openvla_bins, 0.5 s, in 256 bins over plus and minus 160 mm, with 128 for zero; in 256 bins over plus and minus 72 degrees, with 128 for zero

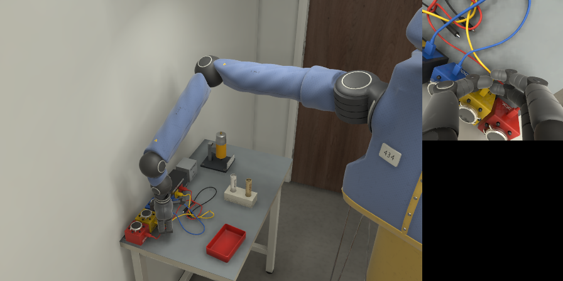R -182 335 1722, -2 69 73, 15 72 -68, 0, tips 0 -11 159, 15 5 161, -15 5 160. Base. Camera 1243, -2 -84 -54

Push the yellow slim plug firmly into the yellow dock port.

125 127 129 128 128 128 0 128 129 127 128 128 128 128 127 127 128 128 128
